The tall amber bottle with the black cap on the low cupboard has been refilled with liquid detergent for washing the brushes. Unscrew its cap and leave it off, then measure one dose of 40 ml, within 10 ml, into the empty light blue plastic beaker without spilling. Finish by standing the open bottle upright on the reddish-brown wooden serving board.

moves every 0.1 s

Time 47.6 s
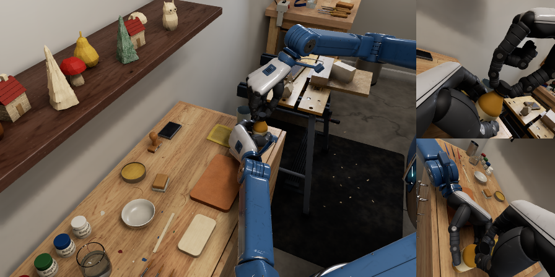C542 R550673475500600500409500458007t522547675i523590677m509562592r486559582l469559574e668640543 L551691474559535573575510434043t522465676i529401678m505400678r482403672l460402655e535673300

hold
Rm500502498r499502498
hold
R501506498500499499500
R501505499500495499500
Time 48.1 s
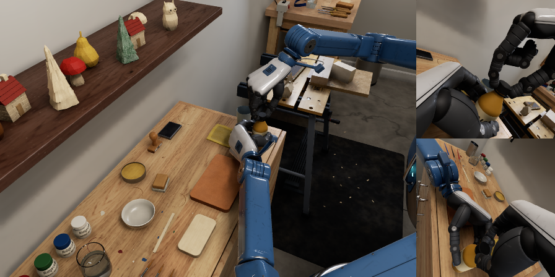C542 R550673475500600500409500458008t522548675i523590677m509564589r485560579l469559572e668641543 L551691474559535573575510434043t522465676i529401678m505400678r482403672l460402655e534673300

R501505499500490499500
R500506499500486500500
R500505499500483500500
R501505499500482499500
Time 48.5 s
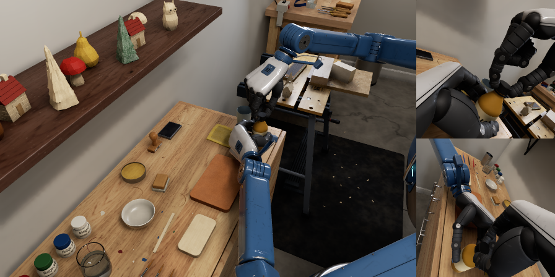C542 R550673475499600500420499440009t526547675i522590677m509564589r485560579l469559572e667640543 L551691474559535573575510435043t522465676i529401678m505400678r482403672l460402655e535674300

R501505500500482499500
R500505500500483499500 Lt498451480
R500505499500485499500t499543480i509452477e488501498
R501505499500490499500
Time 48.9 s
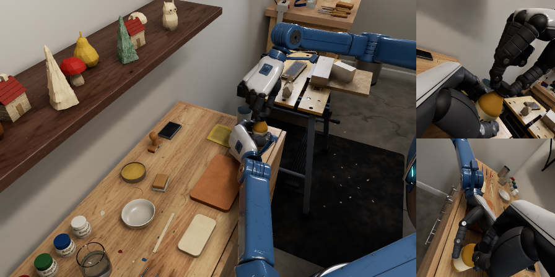C542 R549673476500600500435499424008t529548674i522590677m509564589r485560579l469559572e663640543 L551691474559535573575510435043t522465676i529401678m505400677r482403672l460402655e535674300

Rt496543480
hold
hold
R502505498500495499500t494542480
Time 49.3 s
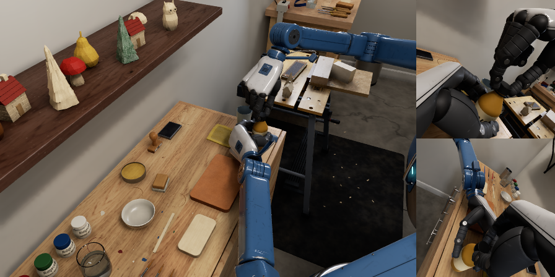C542 R549673476500600499437499423008t530548674i522590677m509564589r485560579l469559572e663640543 L551691474559535573575510435043t522465676i529401678m505400677r482403672l460402655e535674300

R502505498500491499500
R502505498500490500500 L500501499
R502505498501490499500t492542481i509451476
R502505498501493499500
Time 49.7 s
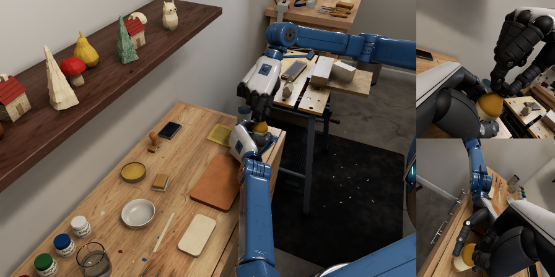C542 R549673476500600500447499415007t530549674i522591677m509564589r485560579l469559572e660641542 L551691474559535573575510435043t522465676i529402678m505400677r482403672l460402655e535674300

Lt497450480i500528491
Rt490541481
hold
R502505499500498499500
R500505500500495499500t489541481i509450475
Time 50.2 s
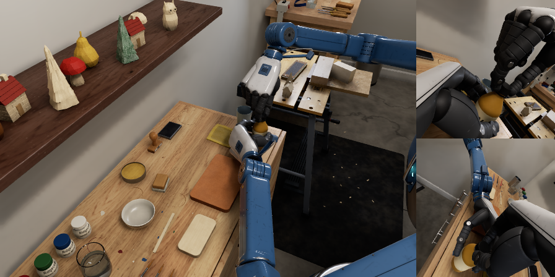C542 R549673476500600499448499415007t530549674i522591677m509564589r485560579l469559572e660641542 L551691474559535573575510435043t522465676i530402678m505400677r482403672l460402655e535674300

R499505501501491499500
R499505500501489499500
R500505500500489499500
Rt487540481
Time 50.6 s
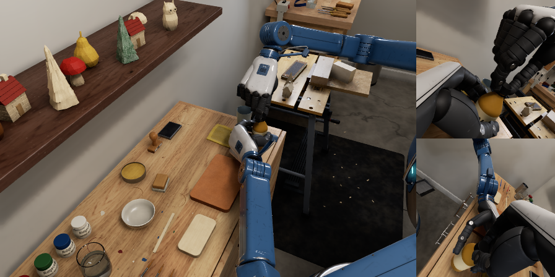C542 R549673476500600499458499409007t531550674i521591677m509564589r485560579l469559572e656641541 L551691474558535573576509435043t522465676i530402678m505401677r482404672l460402655e535675300

R501504500501496500500
Rt485540481
hold
R501504500501497499500
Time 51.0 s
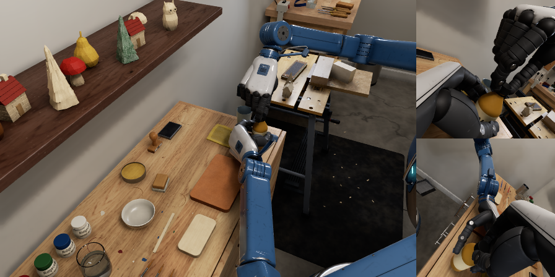C542 R549673476499600499459499409007t530550674i521591677m509564589r485560579l469559572e656642541 L551691474558535573576509435043t522465676i530402678m505401677r482404672l460402655e536675300

R500505500501494499500 Lt495450480m501514496
R500504500501490499500
R500504500500489499500
R500504500500489499500
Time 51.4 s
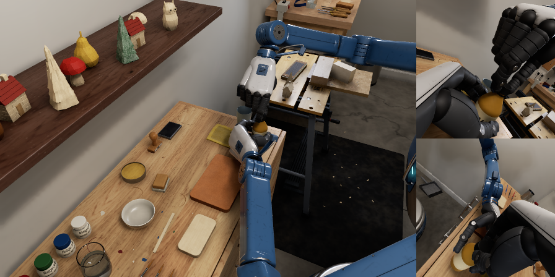C542 R548673476500600499468499405007t531550674i521592677m509564589r485560579l469559572e653642540 L551691475558535573576509435043t522465676i530402678m506401677r482404672l460402655e536675300

R500504500501492499500t484540481i509448474
hold
hold
R501504500501494500500
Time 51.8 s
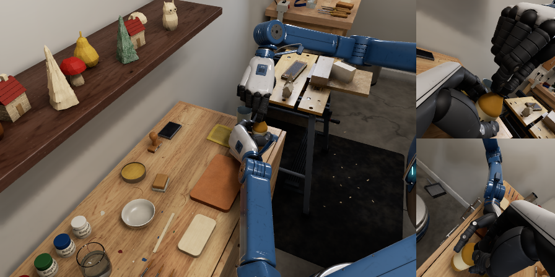C542 R548673476500600499472499404007t530550674i521592677m509564589r485560579l469559572e652642540 L551691475558535573576509435042t522465676i530402678m506401677r482404672l460402655e536675300

R501504500501490500500
R501505500501488499500
R501505500501488499500
Rt488539481i509446473
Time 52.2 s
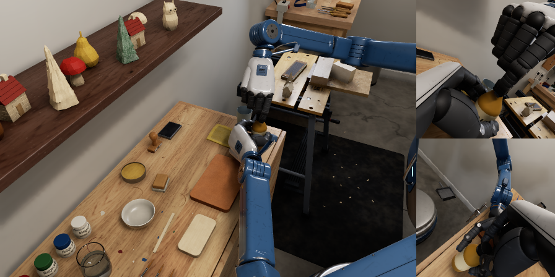C542 R549673476500600498486498401005t507552673i525591677m509564589r485560579l469559572e648642538 L550691474559535573576509435042t522464676i530401678m506400678r482403672l460402655e535674300

Rt503537483i506448474
Rt514535486i504454478 Lt494453481i499531491m501516494
R498502503t525536487i504462481
R498501503502499501500t533536488i503471486 Lt492456482i499535489m501519493
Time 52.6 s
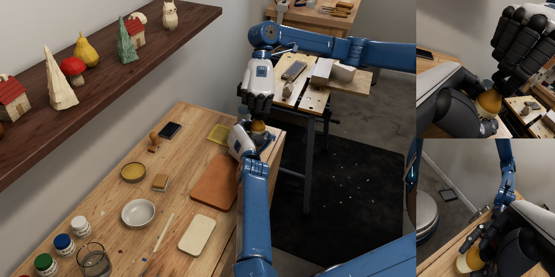C542 R549674475501600498488498401000t490553668i527575672m509564589r485560579l469559572e648643538 L550691475559535572575508434042t523461675i530397679m506397679r482401672l460402655e533672300

R500499500502494501500t533533491i502475489m500500499r500501499l500501500
R502497498502488501500t532527495i501480493l500501499
R501498499501482501500t530522497i501484494m500500498r500502498
R499499500501475501500t525517498i502487495m500501498
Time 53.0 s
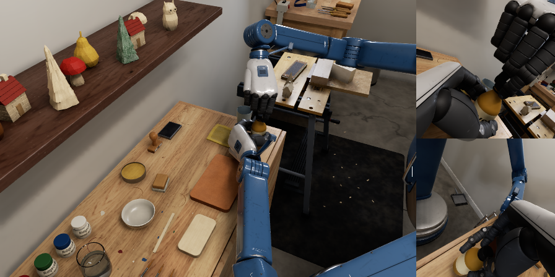C542 R550673475500600498509498400007t503546674i522585677m509564587r486562578l468560571e643643537 L551691474560535572575509434042t520462675i530399678m506398678r482400672l460402655e533672300

R499500500501465500500t516511499i502490496e461495487 Li499532490r502509498
R499500499502458500500t511508500i501491498m500500501
R500501498502461499500t509504501i500494499m500500501e460483488
R500501499501470499500t506507499i501491498m500499502r500499501l501499501e471475495
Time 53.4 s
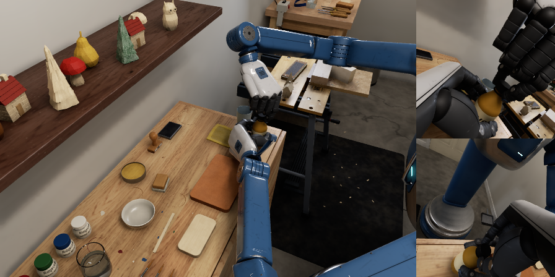C542 R550672475500600499559499419012t516544676i522589678m509565587r486562578l468560571e629639532 L551691474560535572574509434042t520464676i531401678m506399678r483400672l460402655e534672300

R501500500501483499500t502512497i503486496m500499502r500499502l501499502
hold
L501501499t497453482i498529491m501517494
Rr500500499
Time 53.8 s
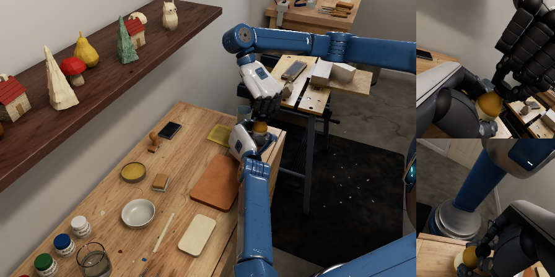C542 R550672475500600499567499426010t515545676i523589678m509564589r486561580l469559573e625635532 L551691474559536572575509434042t520463676i531401678m507399678r483400672l460402655e534673300

R501499499500500500500
hold
hold
hold
R501499499
Lt498453482m500517494
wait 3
Rt501505499i501494499
Rt500499500i500501500 Lt499453482
hold
Rt500499500
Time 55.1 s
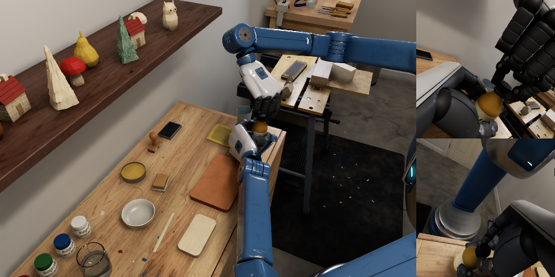C542 R550672475500600499567499426013t514543676i523591678m509564589r486561579l469559573e625635532 L551691474559535572574510434042t520464676i531401678m507399678r483400672l460402655e534673300

Ri500501500
Rt500499500
Rt501494500i500505500m500499502r500499501l500499501
Rt504490500i499508500m500499508r500498506l501497504 Lt500453483
Rt506492500m500499508r500498505l501499504
Rm499500509r500498509l501498508
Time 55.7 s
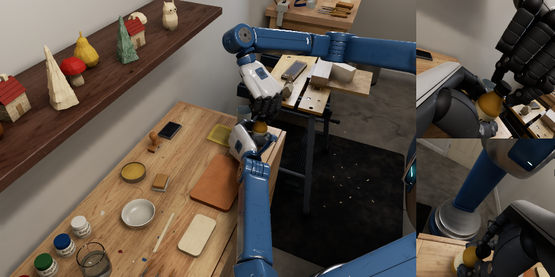C542 R550672475500600499567499426025t518534676i522598679m509562596r486559584l469557576e625635532 L551691474559535572574510434042t520464676i531401678m507399678r483401672l460402655e534673300

Rm499500508r500500506
Rt501500500i499500499m500500507r500500505l500500504 Lt501452482r500508498
R500499500500508500500m500500503r500500503l501500502e504492505
R501500500501520499500m500500502l501500502e516487512
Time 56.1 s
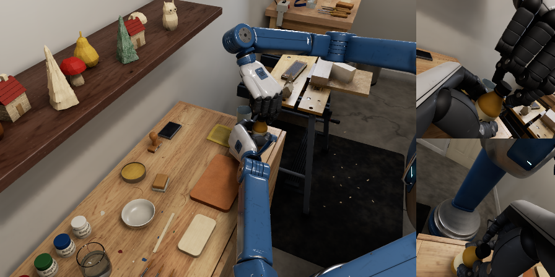C542 R550672474500600499564499423026t520533676i522600678m509562604r486558591l469556582e626633533 L551691474559535572574510434042t520464676i531401678m507399678r483401672l460402655e534673300

R501500501500534500500t501500500r500499502
R502500500499546501500r500499502l500499502
R502499501499552501500e553500520
R502498501499552501500
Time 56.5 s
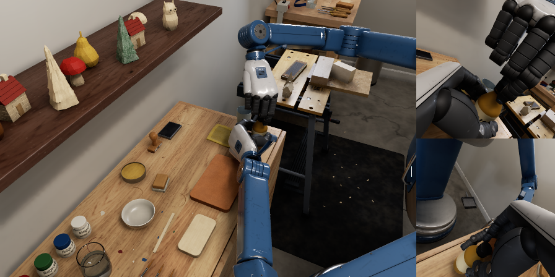C542 R550673475502600501508501400026t521533676i521600678m509562605r486557593l469555584e642631540 L551691474559535572574510434042t520464676i531401678m507399678r483401672l460402655e534673300

R501498499499549502500
R501498499499544502500e543501509
R500498499499540502500 Lt502452482
R501499499499538502500
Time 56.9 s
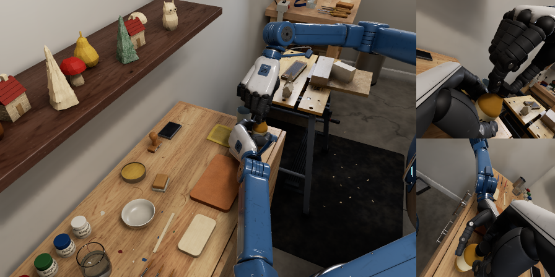C542 R550673475502600501445502417026t521533676i521600678m509562605r486557594l469555585e660630545 L551691474559535572574510434042t520464676i531401678m507399678r483401672l460402655e534673300

R501498498499535502500
R501498498500533502500e517492504 L501501499
R500498498500533501500
R500498498500534501500
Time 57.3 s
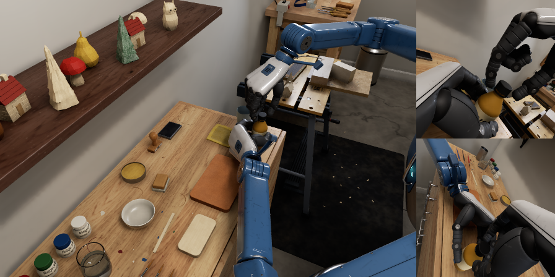C542 R550672475502600500411501454026t521533676i521600678m509562605r486557594l469555585e668627547 L551691474559535572574510434042t521464676i531401678m507399678r483401672l460402655e534673300

R501499498501534501500
R501499498501535501500
R501499498501537500500e479508496
R500499499501539500500
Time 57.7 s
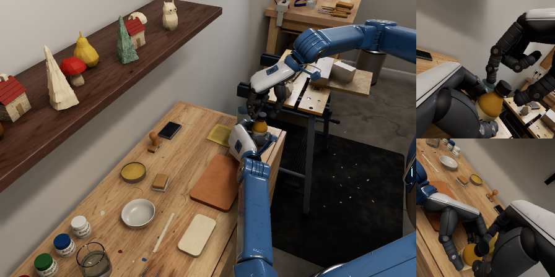C542 R550672475501600498400501505026t521533676i521600678m509562605r486557594l469555585e665629546 L551691474559535572574510434042t521464676i531401678m507399678r483401672l460402655e534673300

R499499498502542500500
R500499498502546499500
R500498498502546499500e439511481 Lt503452482i498529491
R499498498502540498500e443492485
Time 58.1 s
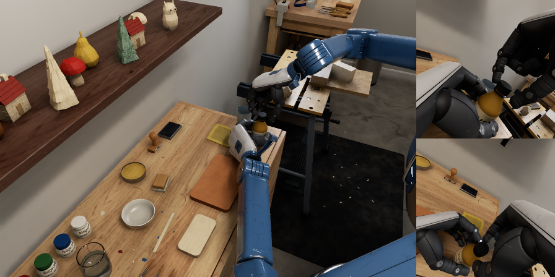C542 R550672475499600498424501565026t521533676i521600678m509562605r486557594l469555585e647635541 L551691474559535572574510434042t521464676i530401678m507399678r483401672l460402655e534673300

R499498498502530498500e455479491
R500498499503515498500
hold
R501499499501500499500
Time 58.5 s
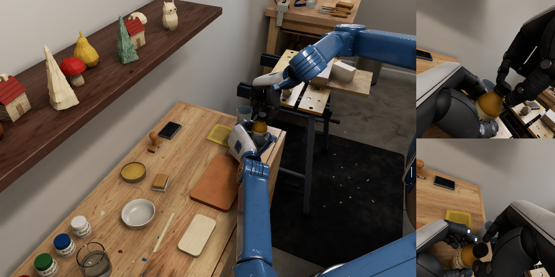C542 R550672475500600500444500583026t521533676i521600678m509562605r486557594l469555585e635630538 L551691474559535572574510434042t521464676i530401678m507399678r483401672l460402655e534673300

R501499499
Rt500501500i500499500
R499500497501500500500t500500501i500501500e495495499
R498500496t500504500i500497500m500500499r500500499l501501499e493491499
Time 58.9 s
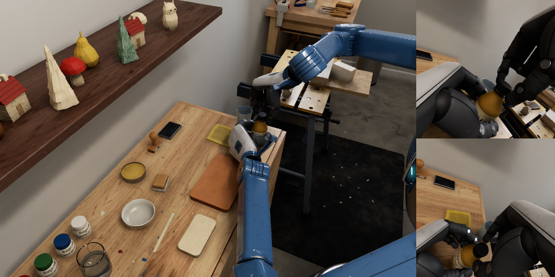C542 R550672475500600500444500583026t521534676i522600678m509562605r486557594l469555585e634629538 L551691474559535572574510434042t521464676i530401678m507399678r483401672l460402655e534673300

R499499497501500501500t500501500i500499500m500500501r499500500l501500500
Rt500504500i500496500
R501499499t500506500i500493500m500500501r500500501
Rt500509500i500490500
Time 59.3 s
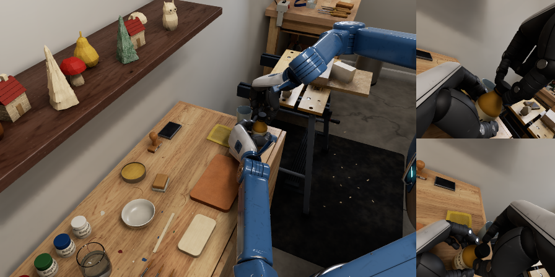C542 R549672474499600501444499583020t521538677i522596678m509562605r486557594l470555585e634628538 L551691474559535572574510434042t521464676i530401678m507399678r483401672l460402655e534673300

Rt500502500i500499500
Rt500506499i500495499m500500498r500500498l500501498
Rt501510497i501491497m500499495r500500496l501500496
R501499499500497500500t501513497i501488497r500500496l501501496e503496502
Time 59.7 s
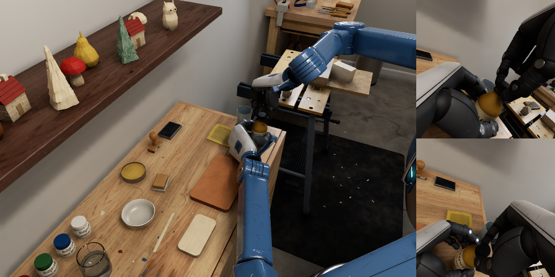C542 R549672474499600501444499583011t522544676i522590677m509562603r486557592l470556583e634628538 L551691474559535572574510434042t521464676i530401678m507399678r483401672l460402655e534673300

R501499499500486500500t501511497m500500495r500500496l501501496e516487509
R501498500500473500500m500500495r500500496l501501496
R502498500500461500500r500500496
R503498500500455500500m500500496r500501496l500501497e557486519
